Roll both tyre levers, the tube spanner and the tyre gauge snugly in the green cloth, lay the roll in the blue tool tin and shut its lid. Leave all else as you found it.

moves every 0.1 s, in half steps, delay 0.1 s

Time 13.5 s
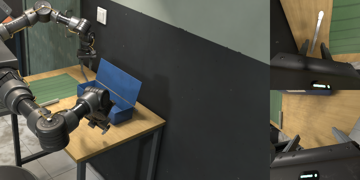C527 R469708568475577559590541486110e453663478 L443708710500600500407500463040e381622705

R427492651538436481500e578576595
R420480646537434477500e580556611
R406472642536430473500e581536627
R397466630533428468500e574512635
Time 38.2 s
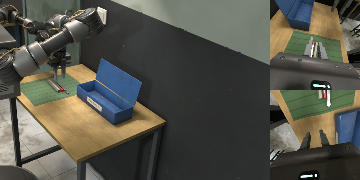C527 R420684629500600500577500564031e461591589 L407691674553554435423500436020e315640747

R500454500e500454500 L500454500e500454500
R500456500e500456500 L500454500e500456500
R500456500e501456502 L500456500e500456500
R500452500e500452500 L500452500e500452500
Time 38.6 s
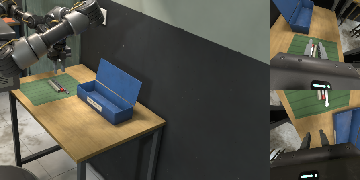C527 R420674629500600500577500564031e461582589 L407682674553554435423500436020e315631747

R499452498e500452500 L499452498e500452500
R500452500e500452500 L499452498e500452500
R500452500e500454500 L499454498e500452500
R500456500e501456502 L500456500e500454500
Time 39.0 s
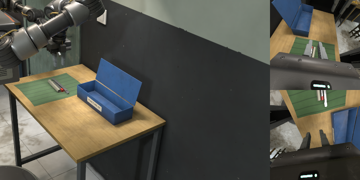C527 R420665629500600500577500564031e461573589 L407672674553554435423500436020e315621747

R500456500e501454502 L500454500e500454500
R500452500e498450501 L500450500e500452500
R500452500e500452500 L500452500e500452500
R499458498e501458502 L500458500e502456499
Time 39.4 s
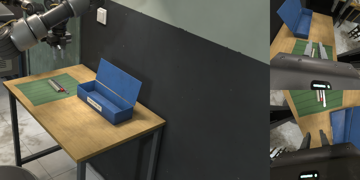C527 R420656629500600500577500564031e461563589 L407663674553554435423500436020e315612747

R499466498e502464506 L500466500e502460499
R500476500e501474504 L500478500e502472499
L500488500
L500496500
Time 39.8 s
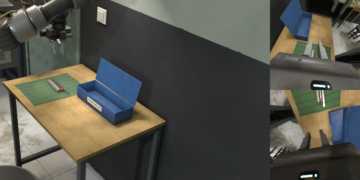C527 R420650629500600500577500564031e462558590 L407657674553555435423500436020e315606747

hold
hold
hold
R505512509 L502512506494490516500
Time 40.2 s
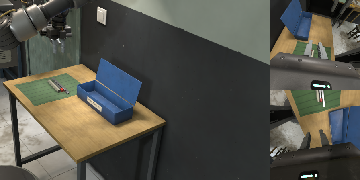C527 R420650629500600500577500564031e461558590 L407657674553554435423500436020e315606747

R510530522 L504526513489476534500
R519554538 L509546525482460557500
R524568549 L513558532480446570503
R529580559 L513566538478434577500
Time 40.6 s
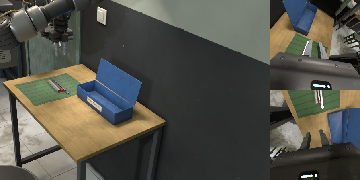C527 R423659636500600500577501564031e462566595 L409665678548565441445470422020e320606747

R530586562 L511568539478426579504
R532588562e493566543 L510568537481422576500e556496491
R529586560 L510566537485418573500e563494489
R532586562 L511566539488414568500
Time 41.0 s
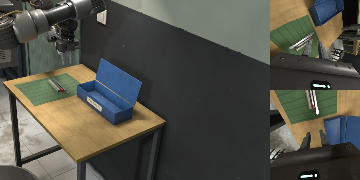C527 R429676648499600499577501564031e461579604 L411678685538580454511446417024e331606745

R530588562 L509568539489410565503
R532586564 L509566539494408562500
R530586564e472562543 L509566539497406559500
R530588564 L511566540502402553500
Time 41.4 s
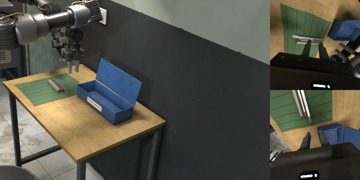C527 R435693660499600499577501564031e457593612 L413692693525591469576461449027e343609742

R530586562 L509566539505400548503
R527584559 L509568539508398543500
R526572555 L511562539511398539500
R520558544e458566530 L509560539515400533500
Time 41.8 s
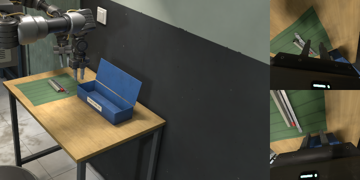C527 R440709672499600499577501564031e448607620 L414705701512598485599490511030e355614735

R515542531501500498500e467556517 L508556535518404528500
R508520514e484534509 L505544528516424520500
R504506505 L505532517512446513503
L503516510508472506500
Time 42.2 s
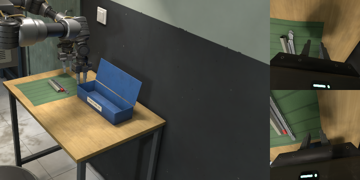C527 R442715676500600500577500564031e443614623 L416714707500600498580501560030e364620729

hold
L500500500502498499500
hold
hold
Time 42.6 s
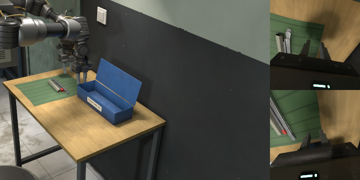C527 R442715676500600500577500564031e443614623 L416715707500600500577500564033e365621728

L500498500
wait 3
R498518501 L498518499
R498536501 L495534497
R496544499 L495544495
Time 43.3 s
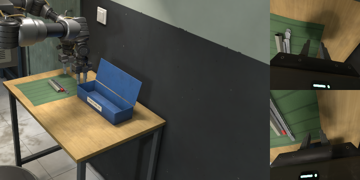C527 R442718676500600500577500564031e442617623 L415718707500600500577500564033e365623727

R500536500 L498536499e502516493
R500526500 L498526499
R500516500 L500514500
R498506499
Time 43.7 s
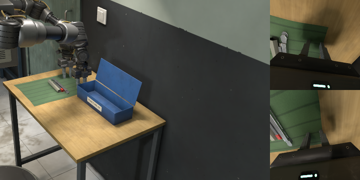C527 R442723676500600500577500564031e439621624 L415723707500600500577500564032e366625726

R497506497500500500490e503512495 L499506498500500500490
R495506495500500500490 L496506495
R494504493501500502490 L492506494498500501490
R492506492499500502490 L490506492498500501490
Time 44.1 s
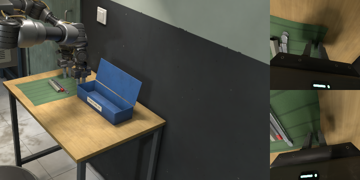C527 R441723675501600501577499564021e441622622 L415723706500600500577499564023e365625727

R492506492498500501490 L490506492499500502490
R490506492498500501490 L490506492499500502490
R492506492500500500497 L490506492498500501491
hold
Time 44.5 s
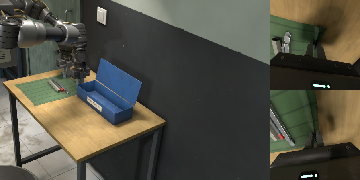C527 R440723674501600500577499563007e442622622 L413723705500600500577500564013e364626727

L495506497501500502500
R498506499498500501495 L498506499501500502495
hold
hold
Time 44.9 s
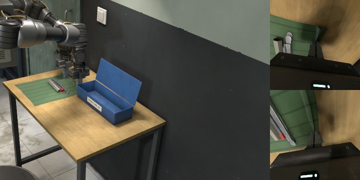C527 R439723674501600500577499563002e442622622 L413723705500600500577500564002e364626727

hold
R494486493 L493486496
R486466487 L485466492
R472442474 L473440478
R454430463 L459428466e491444521
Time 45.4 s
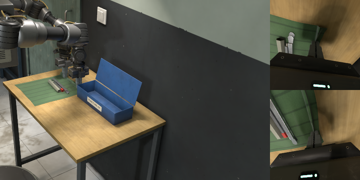C527 R438719672501600500577499564002e446618619 L411719704500600500577500564002e362623729

R438438449 L441438450e489440522
R428456441 L428458441e497444513
R424488436 L421490439e494480508
R428510441 L428512441e496510501
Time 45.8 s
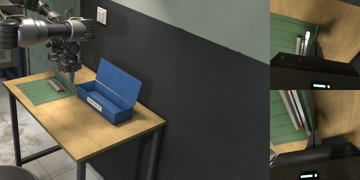C527 R425709662501600501577499564002e452613615 L399708694501600501577499564002e361613732

R438532449 L436532449e496536495
R449538458 L449538458e498536494
R462538467 L460538467
R471532477501500502513 L473532476500500500513
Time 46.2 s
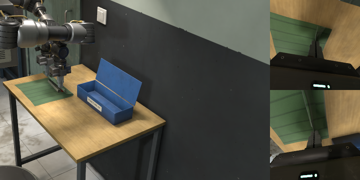C527 R414714653501600500577499564002e451619615 L388714684500600500577500564002e360620731

R484520486 L484520486
hold
hold
hold
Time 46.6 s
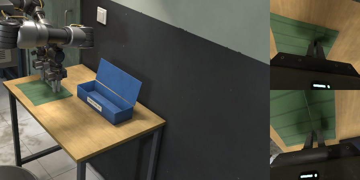C527 R411718650500600500577500563015e451622614 L385718682500600500577500564015e360623731

hold
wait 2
R492490494 L492488494
R482478486 L482478486
R465474472 L466474474
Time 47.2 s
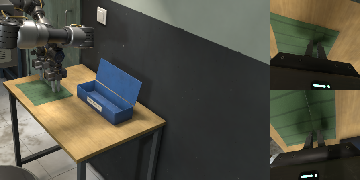C527 R409716649500600500577500563015e451621614 L383716681500600500577500564015e361621731

R452476461500500500506e489486513 L452478461500500500506e520488490
R436488449e478480527 L438488449e530500479
R428498441498500501514e467488532 L430498441500500500510e543508467
R430508441 L428506441e545524461
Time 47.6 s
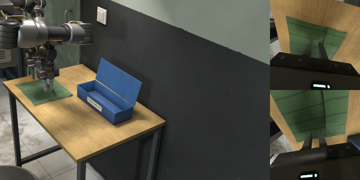C527 R398713640500600500577500563029e448618618 L372713671500600500577500564029e366621727

R438510447498500501503 L436510447499500502503e549520453
R451510459 L451510459e540518458
R465506472 L467506472
R482504486 L484502486
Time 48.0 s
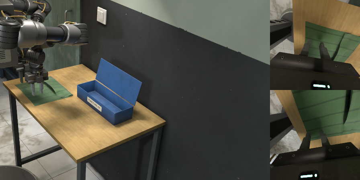C527 R388715631500600500577500563032e442622622 L362715663500600500577500564032e374625720

L493502496
hold
R500500500 L500500500
hold
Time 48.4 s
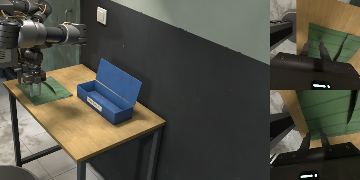C527 R387715631500600500577500563032e442622622 L361715663499600500577501564032e374626719

R501508498 L499508498
R502526499 L499526496
R502538501 L497538497
R502538501 L498540499
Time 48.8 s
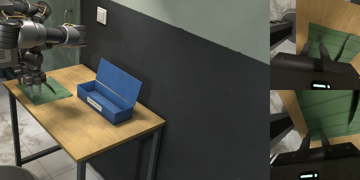C527 R387719631500600500577500563032e441625621 L361719662499600500577501564032e373630719

R502530499 L500532500
R500518500 L500520500
R500510500 L499510498
L500504500
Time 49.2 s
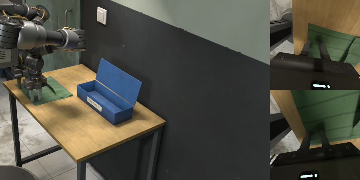C527 R388723631500600500577500563032e441629620 L361723662499600500577501564032e370633719

R502504501500500500490 L502504501500500500490
R507504504 L505504505
R510504506500500500490 L510504508500500500490
R510504508 L510504508500500500490
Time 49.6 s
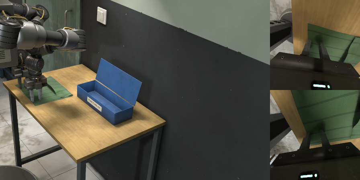C527 R388723631500600500577500563032e442628619 L362723662499600500577501564022e369633720

R510504508 L510504508500500500490
R511504509 L510504508499500498490
L508504508500500500496
R505504505500500500490
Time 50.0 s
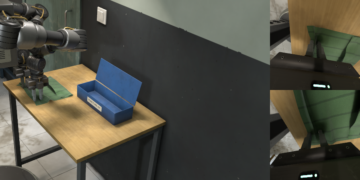C527 R390723633500600500577500563022e443628619 L363723664500600499577501564008e368632721

R502504501502500499490 L503504503502500499495
R502504501502500499490
R500504500500500500494
R502504501499500498495
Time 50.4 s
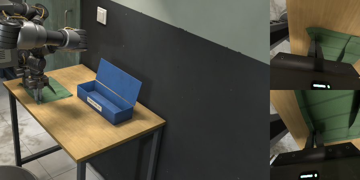C527 R390723633500600500577500564004e443628619 L363723664500600500577500564002e369632721

hold
R500504500
hold
hold
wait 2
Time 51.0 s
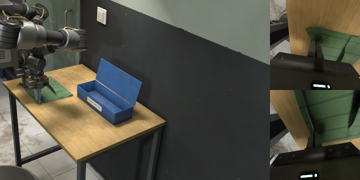C527 R390723633501600500577500563002e442628619 L363723664500600500577500564002e369632721

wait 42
R507488504 L508488506
R513468511 L516470514
R527444522 L529446523
R537430529e527432499 L538430531
R548426539e533424493 L550426540
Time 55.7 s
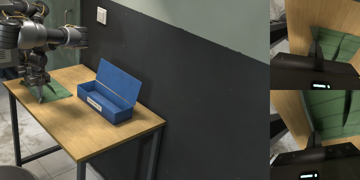C527 R394716636501600500577499563002e446619619 L367716667500600500577500564002e370622724

R556432547e530428490 L556432547
R565448555 L567446554
R572464559 L572464559e473444528
R575484562 L577484562e477462521
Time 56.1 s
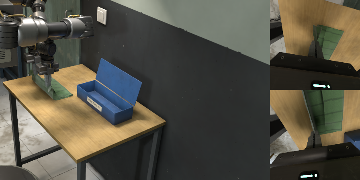C527 R405704645501600500577500564002e452608617 L379704677500600500577500564002e365608730

R578498564 L578498564e481478515
R577516562 L578514564e489498507
R575530560 L575530560e498514501
R567546556 L569546556e505528495
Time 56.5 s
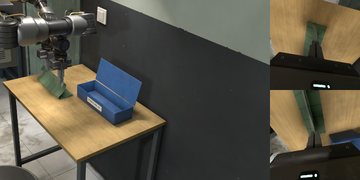C527 R420704658500600500577500563002e453607616 L394704689499600500577501564002e363606732

R562556551 L564558551e511534489
R553562541 L553562543e515536486
R543556534 L543556534e518532483
R530546525 L530546525
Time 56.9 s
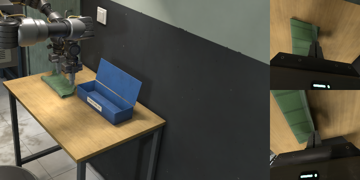C527 R432715667500600499577500563002e448615619 L406715699499600500577501564002e366613729

R522534519502500499513 L524534518501500498513
R511522511 L511522509
L505508503
L500500500500500500500
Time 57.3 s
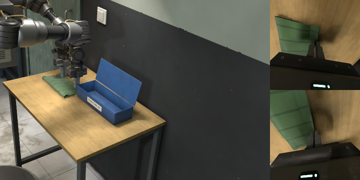C527 R436721671500600500577500564009e445618620 L410721702500600500577500564015e367616728

hold
hold
hold
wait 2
R507484504 L507484504
